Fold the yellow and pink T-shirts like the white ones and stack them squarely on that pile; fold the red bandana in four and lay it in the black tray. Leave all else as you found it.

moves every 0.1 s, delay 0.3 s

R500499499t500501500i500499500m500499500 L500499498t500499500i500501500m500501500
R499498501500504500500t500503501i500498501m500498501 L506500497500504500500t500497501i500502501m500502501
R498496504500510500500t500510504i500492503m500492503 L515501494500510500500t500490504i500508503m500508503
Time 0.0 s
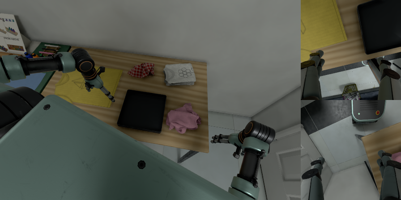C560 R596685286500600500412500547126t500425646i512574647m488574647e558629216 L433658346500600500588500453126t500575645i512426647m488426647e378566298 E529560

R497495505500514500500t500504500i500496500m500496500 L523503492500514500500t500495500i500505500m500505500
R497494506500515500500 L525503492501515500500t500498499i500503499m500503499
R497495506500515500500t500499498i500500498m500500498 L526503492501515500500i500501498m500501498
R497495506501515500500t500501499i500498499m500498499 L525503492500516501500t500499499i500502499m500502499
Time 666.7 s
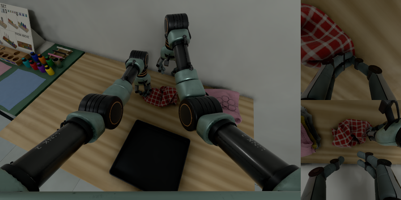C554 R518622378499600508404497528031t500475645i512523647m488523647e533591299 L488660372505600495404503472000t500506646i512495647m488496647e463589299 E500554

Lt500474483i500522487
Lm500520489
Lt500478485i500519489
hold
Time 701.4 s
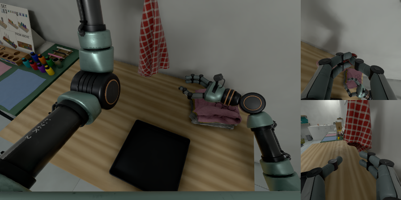C554 R534611347420521555557500582040t500471645i512528647m488528647e595622239 L494539380550562561583447486000t500504642i512494644m488495644e462573306 E500554

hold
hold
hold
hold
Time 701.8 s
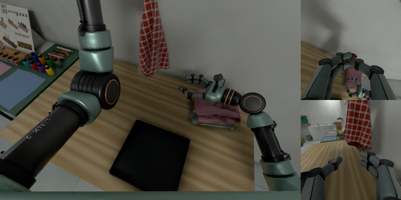C554 R534611347419521555557500582040t500471645i512528647m488528647e595622239 L494539380550562561583447486000t500504642i512494644m488495644e462573306 E500554

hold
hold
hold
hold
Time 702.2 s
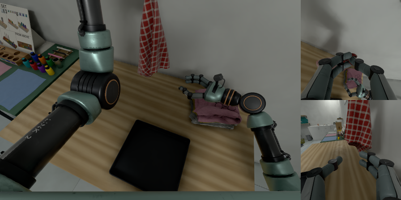C554 R534611347419521555557500582040t500471645i512528647m488528647e595622239 L494539380550562561583447486000t500504642i512494644m488495644e462573306 E500554

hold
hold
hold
L497499496498497495500
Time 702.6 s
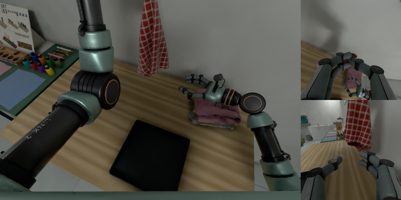C554 R534611347419521555557500582040t500471645i512528647m488528647e595622239 L494539380550562561583447486000t500504642i512494644m488495644e462573306 E500554

L496499493495493490500
L495499492494491488500
L495499493494491488500
L495499493494492488500
L495499493494492489500
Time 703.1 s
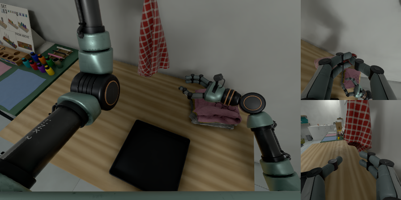C554 R534611346419521555557500582040t500471645i512528647m488528647e595622239 L494539379551561561581443489000t500504642i512494644m488495644e462574306 E500554

L495500493494492489500
L495500493493492489500
L495499493493493488500
L495499492494493488500
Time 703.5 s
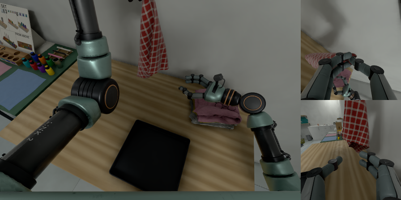C554 R534611347419521555557500582040t500471645i512528647m488528647e595622239 L492539376553557563569428507000t500504642i512494644m488495644e461577305 E500554

L496499492494493489500
L496499492493492489500
L496499493493493489500
L496500493494493489500
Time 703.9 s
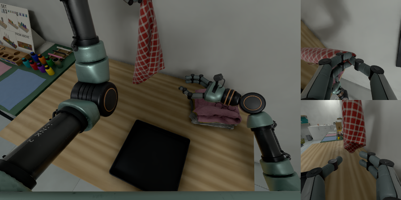C554 R534611347419521555557500582040t500471645i512528647m488528647e595622239 L491539374555554563557420519000t500504642i512494644m488495644e460580304 E500554

L497499496496496493500
hold
hold
L499499498
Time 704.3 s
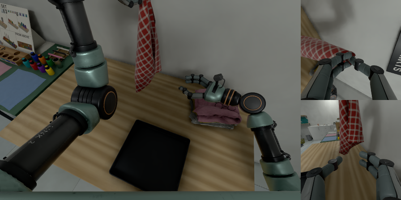C554 R534611347419521555557500582040t500471645i512528647m488528647e595622239 L490539372557551564540414532000t500504642i512494644m488495644e459583303 E500554

hold
hold
hold
hold
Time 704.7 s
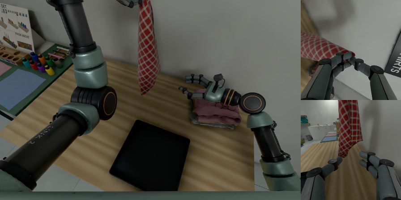C554 R534611347420521555557500582040t500471645i512528647m488528647e595622239 L489539371558550565536414535000t500504642i512494644m488495644e459583303 E500554

hold
hold
hold
hold
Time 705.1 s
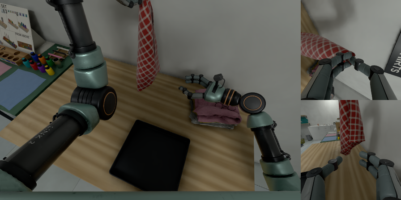C554 R534611347419521555557500582040t500471645i512528647m488528647e595622239 L489539371558550565536414535000t500504642i512494644m488495644e459583304 E500554

hold
hold
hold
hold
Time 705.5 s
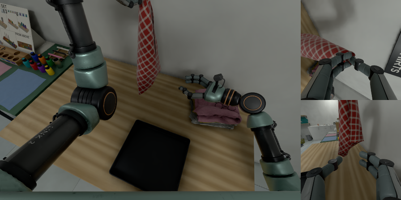C554 R534611347419521555557500582040t500471645i512528647m488528647e595622239 L489539371558550565536414535000t500504642i512494644m488495644e459583303 E500554

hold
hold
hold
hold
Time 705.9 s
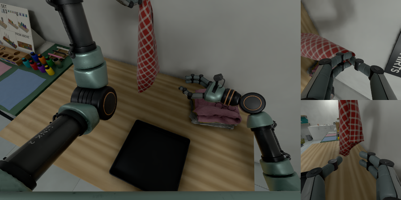C554 R534611347420521555557500582040t500471645i512528647m488528647e595622239 L489539371558550565536414535000t500504642i512494644m488495644e459583303 E500554

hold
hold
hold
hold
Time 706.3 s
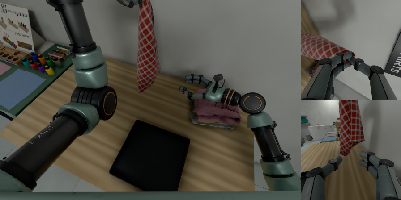C554 R534611347420521555557500582040t500471645i512528647m488528647e595622239 L489539371558550565536414535000t500504642i512494644m488495644e459583303 E500554

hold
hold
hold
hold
